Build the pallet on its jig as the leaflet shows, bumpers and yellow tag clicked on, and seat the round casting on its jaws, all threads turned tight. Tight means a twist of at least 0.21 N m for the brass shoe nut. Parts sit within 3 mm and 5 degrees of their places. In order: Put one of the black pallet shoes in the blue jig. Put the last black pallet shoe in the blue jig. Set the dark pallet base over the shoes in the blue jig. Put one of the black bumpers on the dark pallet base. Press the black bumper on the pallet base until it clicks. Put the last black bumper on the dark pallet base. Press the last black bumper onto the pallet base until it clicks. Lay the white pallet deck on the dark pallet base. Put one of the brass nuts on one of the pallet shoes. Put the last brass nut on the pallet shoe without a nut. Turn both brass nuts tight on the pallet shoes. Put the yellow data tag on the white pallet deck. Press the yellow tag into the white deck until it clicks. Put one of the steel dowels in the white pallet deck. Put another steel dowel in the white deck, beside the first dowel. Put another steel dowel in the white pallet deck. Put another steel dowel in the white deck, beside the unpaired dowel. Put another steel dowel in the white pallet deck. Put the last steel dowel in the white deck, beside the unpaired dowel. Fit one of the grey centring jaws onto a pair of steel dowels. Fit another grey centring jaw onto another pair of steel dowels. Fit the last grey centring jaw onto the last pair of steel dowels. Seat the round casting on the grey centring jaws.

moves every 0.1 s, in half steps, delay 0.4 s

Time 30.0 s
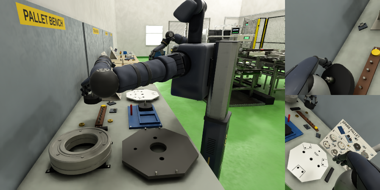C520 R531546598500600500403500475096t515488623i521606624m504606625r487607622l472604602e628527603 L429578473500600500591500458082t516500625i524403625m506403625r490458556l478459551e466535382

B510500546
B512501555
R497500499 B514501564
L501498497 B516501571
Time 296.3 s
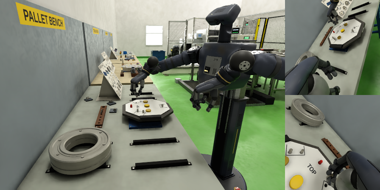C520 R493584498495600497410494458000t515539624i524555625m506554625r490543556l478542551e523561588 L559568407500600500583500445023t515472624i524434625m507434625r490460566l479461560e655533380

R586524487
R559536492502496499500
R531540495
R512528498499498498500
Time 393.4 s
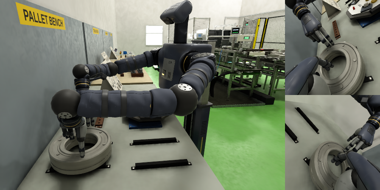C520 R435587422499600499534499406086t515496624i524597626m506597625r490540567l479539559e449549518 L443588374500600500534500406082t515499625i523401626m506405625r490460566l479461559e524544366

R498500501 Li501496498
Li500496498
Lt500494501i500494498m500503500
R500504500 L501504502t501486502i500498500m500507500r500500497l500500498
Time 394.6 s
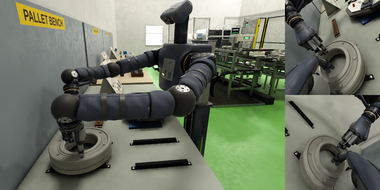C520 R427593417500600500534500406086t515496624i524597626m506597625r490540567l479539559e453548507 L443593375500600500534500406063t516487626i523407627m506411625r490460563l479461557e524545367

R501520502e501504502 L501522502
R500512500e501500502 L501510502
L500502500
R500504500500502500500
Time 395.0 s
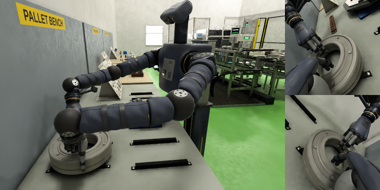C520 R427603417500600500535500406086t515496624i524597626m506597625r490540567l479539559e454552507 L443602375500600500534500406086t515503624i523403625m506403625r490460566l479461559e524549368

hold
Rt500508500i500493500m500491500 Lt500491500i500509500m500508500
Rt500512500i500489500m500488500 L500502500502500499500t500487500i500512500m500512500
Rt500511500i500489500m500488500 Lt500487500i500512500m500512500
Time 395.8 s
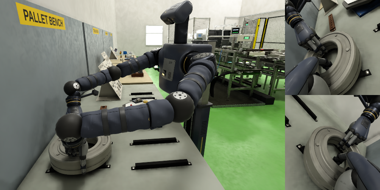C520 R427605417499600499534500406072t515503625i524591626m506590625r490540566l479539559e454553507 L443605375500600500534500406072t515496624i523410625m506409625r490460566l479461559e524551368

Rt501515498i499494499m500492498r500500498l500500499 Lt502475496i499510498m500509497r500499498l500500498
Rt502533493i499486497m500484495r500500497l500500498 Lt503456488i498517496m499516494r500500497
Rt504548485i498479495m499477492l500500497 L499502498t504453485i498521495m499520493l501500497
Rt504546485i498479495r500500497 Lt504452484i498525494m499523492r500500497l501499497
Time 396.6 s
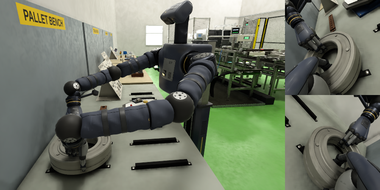C520 R427605417499600499534500406050t515513625i524578626m507578625r490540564l479539557e454553507 L443605375500600501534501406050t515487624i523422625m506422625r490460564l479461557e523551368

R498498501 L498498501r500499497l500500498
R498490501r500501497l500500498 L498490501
R498478501 L498476501
R499460503 L498460501t505453483r500499498l500499499
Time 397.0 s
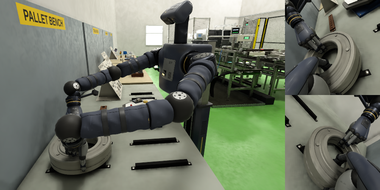C520 R427605417500600500534500406049t515514625i523578626m507579625r491540561l479540554e454553507 L443605375500600500534500406050t515487624i523422625m506422625r490460560l479460554e523551368

R502438504498500501500r499501499l500501499 L501438502
R505416504 L504414503
R506412503 L505412502r499499499l500499499e503462492
R504420503r500501499l500501499 L505420502e501466493
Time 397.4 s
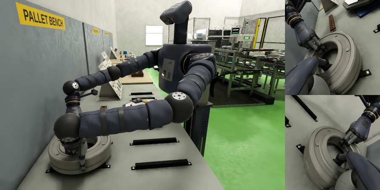C520 R427604417500600501534500406049t515514625i523578626m507579625r491541558l479540552e454553507 L443604375501600501534500406050t515486624i523422625m506421625r490459558l479460552e523551368

R504434503 L504432503e500472496
R501444502 L501442502e499476498
R504456503 L501456502e496482500
R505468504 L504468503e500488500
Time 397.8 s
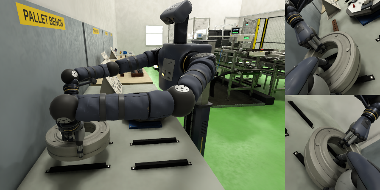C520 R427589417500600500534500406049t515514625i523578626m507579625r490542557l479541551e452546509 L443589375500600501534500406050t515486624i523421625m506421625r490458556l478458551e524545367

R505480504 L505478504e502490499
hold
R504490503
hold
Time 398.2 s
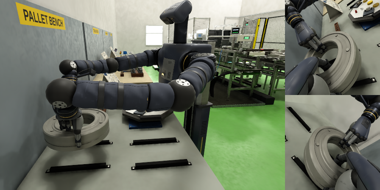C520 R427580417500600500534500406049t515514625i523578626m507579625r490542556l478542551e451541509 L442580374500600501534501406050t515486624i523422625m506421625r490458556l478458551e523540366

hold
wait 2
R507488505 L507488505
R508488507 L508486507
hold
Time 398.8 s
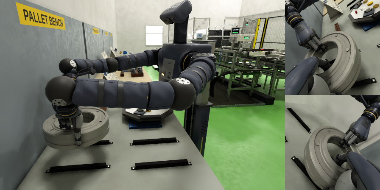C520 R427579417500600500534500406049t515514625i523578626m507579625r490542556l478542551e451540508 L442579374500600501534500406050t515486624i523422625m506421625r490458556l478458551e523539366

hold
hold
B498500500
B488500500
B472500500
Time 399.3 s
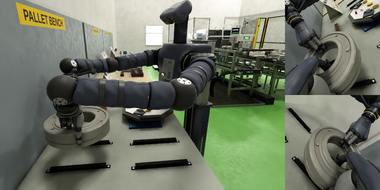C520 R427579417500600500534500406049t515514625i523578626m507579625r490542556l478542551e451540509 L443579375500600501534500406050t515486624i523422625m506421625r490458556l478458551e524539366

R515484508 B459500499
B450500498
B446500498
B448500499
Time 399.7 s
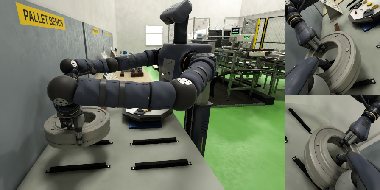C520 R428580417501600500534500406049t515514625i523578626m507579625r490542556l478542551e453540510 L444580375501600501534500406050t515486624i523422625m506421625r490458556l478458551e526539366

R536476517 L533476516 B456500499
R535480511t507544484m498471490r500501499 B468500500
R513490502 L500492509 B484500500
hold
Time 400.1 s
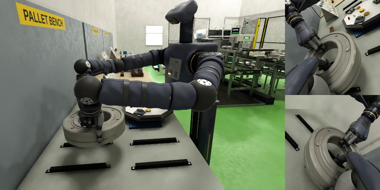C520 R445581423502600501534500406049t515514625i523578626m507579625r490542556l478542551e470541522 L461581381502600501535500406050t515486624i523421625m506421625r490458556l478458551e551539371

Rt504546483m499473491
R468518490 L466518495
L505486506
hold
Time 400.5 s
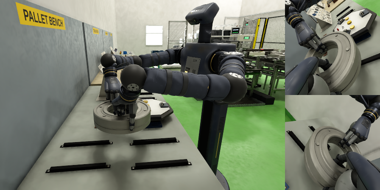C520 R469575433497600498535500406049t516514624i523579626m507579625r490543556l478542551e484541525 L485574390497600500534501406050t515485624i523420626m507420626r490458556l478458551e562539377

hold
hold
R540476515 L532478517
hold
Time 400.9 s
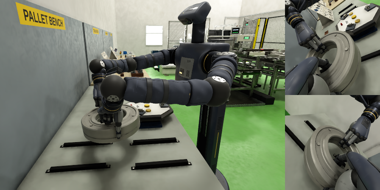C520 R457581429502600501534500406049t515514624i523578626m507578626r490543555l478542550e484541524 L472581386502600502534501406050t515485624i523421626m506420626r490458556l478458551e560539377

R516484510499500503500 L516486510499500503500
R492494506t505545484m498473491 L496492502
R473506505 L478504500
R479514516 L481512510
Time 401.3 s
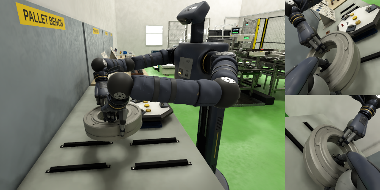C520 R460579430502600499531499405049t513516624i523580626m507582626r490543555l478542550e483541528 L477579387501600502538501407050t515482624i523418626m506417626r490458556l478458551e566539375

R502500533 L506498529
R530484552 L534482548
R544480567 L549478563499498503500
R550486578 L554484573
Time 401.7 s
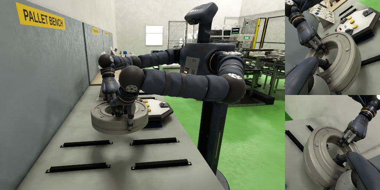C520 R464577432500600498532498405049t513515624i523579626m507580626r490543555l478542550e484541526 L481577389499600502537502407050t515484624i523419626m506419626r490458556l478458551e563540376

R545490582 L550488578
R537496582e494506584 L539494579e525500491
R528500583502500499500e499502589 L532498578500498500500e528500490
R533500584e503504587 L537498580e521498493
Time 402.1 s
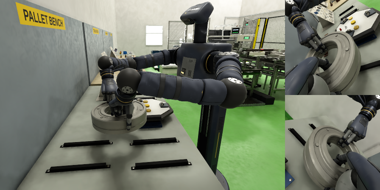C520 R465579440501600499532498405049t512515624i523579626m506580626r490543555l478542550e480544538 L482578398500600502538502407050t515484624i523419626m506419626r490458556l478458551e568541374

R543492586501500502500e509504586 L548492583501498502500e519498492
R548488588e512500584 L554488585e516500496
R546490587503500501500e517498584 L551488584e508498498
R540496585e523498583 L545494582501498502500e501496497
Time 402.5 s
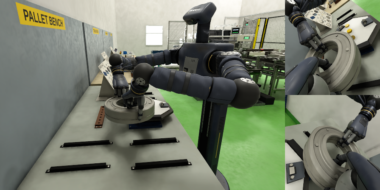C520 R475578457500600498532498405049t512515624i523579626m506580626r490543555l478542550e479546556 L491578415499600501538501408050t515484624i523419626m506419626r490458556l478458551e574542372

R538498586503500501500e527496581 L543496581
R540496585e532494583 L545492582
R543494586e537490584 L547490581
R543494581503500501500e540488581 L545492578
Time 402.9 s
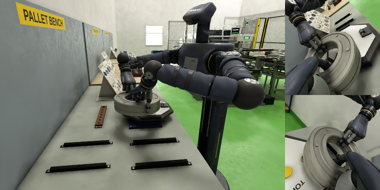C520 R484578475499600498533499406049t512515624i523579626m506580626r490543555l478542550e482547575 L501577433499600501539502408050t515484624i523419626m506419626r490458556l478458551e576542371

R537496575e542488571 L542492571501498502500
R529496564e540490558 L534494561
R524498551e534490548 L528496549
R516504535503500501500e524490533 L521500532
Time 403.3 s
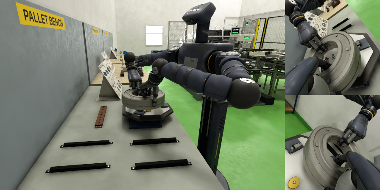C520 R492578493499600498533499406049t512515624i523579626m506580626r490543555l478542550e489546593 L510578451498600501540502408050t515484624i523419626m506419626r490458556l478458551e573541372

R510508519e514496518 L513506516
R505508509e506500508 L507506505
Re502500504 L504500500
hold
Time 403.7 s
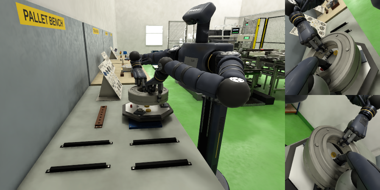C520 R498579507498600498534499406049t512515624i523579626m506580626r490543555l478542550e497544607 L516578465498600501541502409050t514484624i523419626m506419626r490458556l478458551e567542374

hold
R496496502 L500492500
R494496501t506546483 L496494497
R491496500 L494494497501500502500
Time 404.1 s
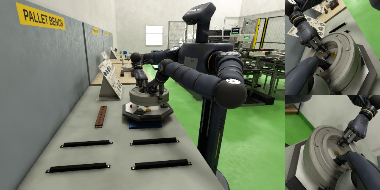C520 R500581509499600499534499406049t512515624i523579626m506580626r490543555l478542550e499544609 L518581467498600502541502409050t514484624i523419626m506419626r490458556l478458551e566543375

R489496501 L492494497
R489498501501500502500 L492494497
R491500500 L495498498499500503500
R494508501 L497504499
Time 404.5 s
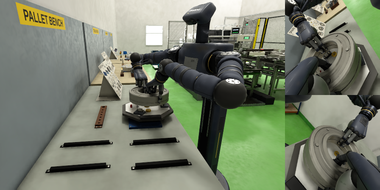C520 R499581509499600499534499406049t512515624i523579626m506580626r490543555l478542550e499544609 L517581467498600502541502409050t514484624i523419626m506419626r490458556l478458551e566543375

R496514502501502502500 L500510500
R499516503 L502514499
R502518504 L504516500
R502518504 L504516500
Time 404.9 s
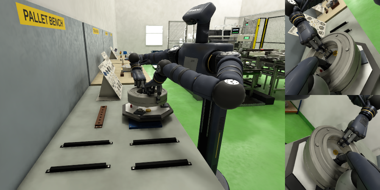C520 R497582508498600498534499406049t512515624i523579626m506580626r490543555l478542550e499545608 L515581466497600501541502409050t514484624i523419626m506419626r490458556l478458551e565544376

R501518502 L504516500
R499516503 L504514498
R501512502 L502510499
R501506502 L503504501
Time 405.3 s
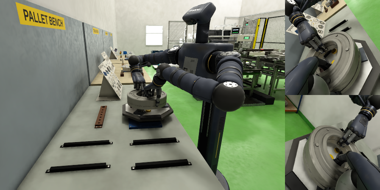C520 R496586508498600498534499406049t512515624i523579626m506580626r490543555l478542550e499547608 L514586466497600501541502409050t514484624i523419626m506419626r490458556l478458551e565546376

R502502504 L504498500
hold
hold
R499508503t503525495i499487498m500486497 L504504500t503476495i499514498m500514497
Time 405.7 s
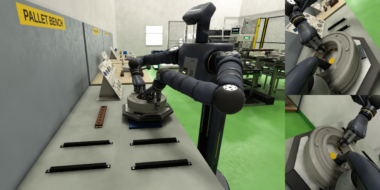C520 R496591508498600498534499406049t512515624i523579626m506580626r490543555l478542550e500548609 L514590466497600501541502409050t514484624i523419626m506419626r490458556l478458551e566548376

Rt501500500i500499500m500499500 Lt500499500i500500501m500501500
Rt500499500i500502500m500501500 Lt500501500i500498500m500498500
Rt500497500i500502500m500502500 Lt500502500i500497500m500497500
Rt500497500i500503500m500503500 Lt501503500i500497500m500497500
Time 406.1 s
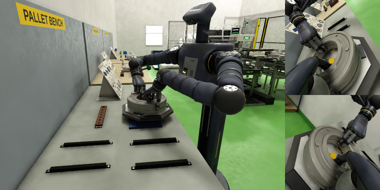C520 R496591508498600498534499406049t512515624i523579626m506580626r490543555l478542550e500548609 L514591466497600501541503409050t514484624i523419626m506419626r490458556l478458551e566548376

Rt501491500i500507500m499507500r500499502l500499501 Lt501510500i500493500m500494500r500501502l500501501
Rt502486500i500516500m499516499r500498507l500498505 Lt501515499i501486499m500487499r500502506l501503503
Rt502490500i501511500m500511499r500498506l500499504 Lt500511500i501490499m500492499r500500505l500501504
Rt502495500i501504499m500503499r500499506l501498504 Lt500505500i501497499m500498499r500501503l500501503
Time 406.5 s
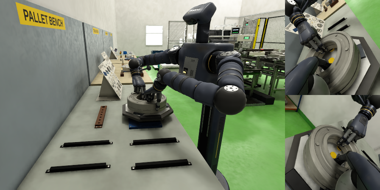C520 R496591508497600498534499406055t512512624i523582626m507584626r490543555l478542550e500548609 L514591466496600502541503409056t514486624i523416626m507415626r490458556l478458551e567549376

R502504499t502500500i500497500m500496500r499500509l501499504 Li500504500r500500502l501501506
Rt501501500i500497500r499500509l501499504 Lr500500503
Rm500498500r499500508 Lr500500504
Rr500501505l500500502 Lt500499500r500500504
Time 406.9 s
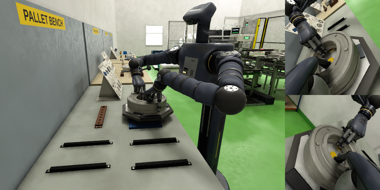C520 R496591509497600498533499406081t513500624i523596626m506597625r490541561l478540554e500548609 L515591466497600501541503409080t515500624i524404625m507405626r490459561l478460554e567549376

hold
Rr500501503
Lr500500501
Rr500501501
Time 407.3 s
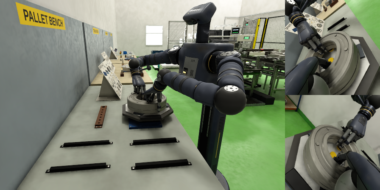C520 R496591509497600498533499406076t515501624i524592626m506592625r490540570l479539559e500548609 L515591466497600501541503409077t515500624i524408625m507407625r490459564l479461559e567549376

hold
Rr500501500
Rr500500499 L496502497
Rr500500498 L494504497
Rr500500498
Rr500500497
Rr500500497
Rr500500496 Lr501501500
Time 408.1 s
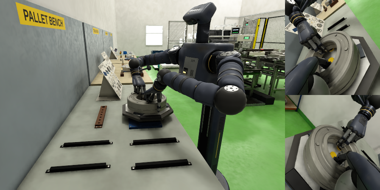C520 R496591509497600498533499406076t515501624i524592626m506592625r490541570l479539560e500548609 L514591466496600501541503409076t515499624i524408625m507407625r490460566l479461559e567549376

R501504502 L499502498
R501496502r500499497 L499494498
R501482502 L499480498
R503458501r500499500 L502456499r500500499
R502438504r500500501e493472499 L504438498r499499500
R502428517 L512426489
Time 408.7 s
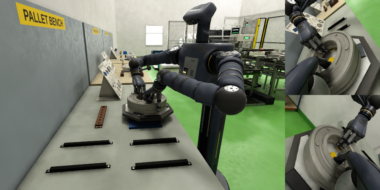C520 R496591509497600498533499406076t515501624i524592626m506592625r490541566l479539560e500548609 L514591466496600501540503409076t515499624i524408625m507407625r491460567l479461559e567549376

R503426532r500500501 L524424476
R505432549r500500501 L535430464
R506438563 L544438454
R506446571 L550446449
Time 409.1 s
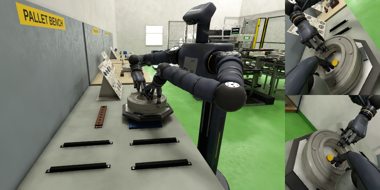C520 R496582509497600498534499406076t515501624i524592626m506592625r490540565l479539560e499545609 L514583465496600501540503409076t515499624i524408625m507408625r491460566l479461559e566545375

R505452574 L551452446
R503456575 L551456446
R503460571 L547460448
R503470557 L539470457
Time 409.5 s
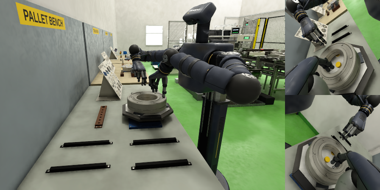C520 R497567519497600498533499406076t515501624i524592626m506592625r490540566l479539560e505538616 L521567458496600501541503409076t515499624i524408625m507408625r490460566l479461559e575537371

R502480542 L529480469
R499490523 L513490482
R497498508 L503498492
L499500498
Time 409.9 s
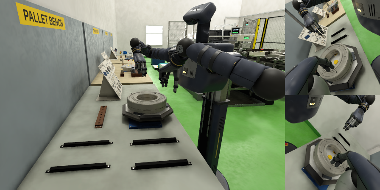C520 R498557535497600498533499406076t515501624i524592626m506592625r490540566l479539560e519532626 L532557446496600501541503409076t515499624i524408625m507408625r490460566l479461559e593533367

hold
hold
hold
hold
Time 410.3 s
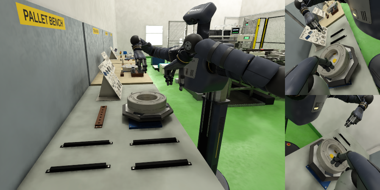C520 R498554541497600498534499406076t515501624i524592626m506592625r490540566l479539560e524530629 L536554442496600501541503409076t515499624i524408625m507408625r490460566l479461559e600532367

hold
R496502497
R496504497
R497502499
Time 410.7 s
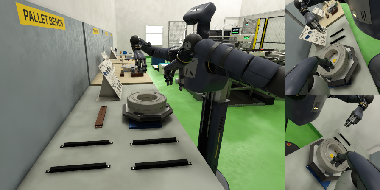C520 R498554541498600499534500406076t515501624i524592626m506592625r490540566l479539560e524530629 L536554442497600501541503409076t515499624i524408625m507408625r490460566l479461559e600532367

hold
hold
hold
hold
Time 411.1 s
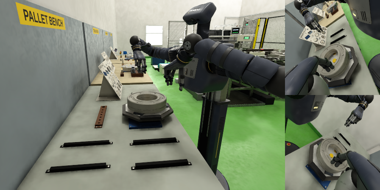C520 R497555541498600499534500406076t515501624i524592626m506592625r490540566l479539560e523530629 L536554442497600501541503409076t515499624i524408625m507408625r490460566l479461559e600532367

hold
hold
hold
hold
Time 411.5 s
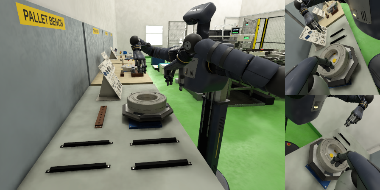C520 R497555541498600499534500406076t515501624i524592626m506592625r490540566l479539560e523530629 L536554442497600501541503409076t515499624i524408625m507408625r490460566l479461559e599532367

hold
hold
hold
hold
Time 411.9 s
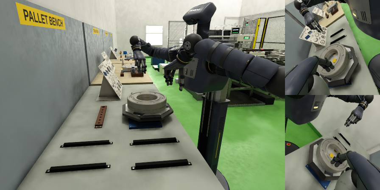C520 R497555541498600499534500406076t515501624i524592626m506592625r490540566l479539560e523530629 L536554442497600501541503409076t515499624i524408625m507408625r490460566l479461559e599532367

done
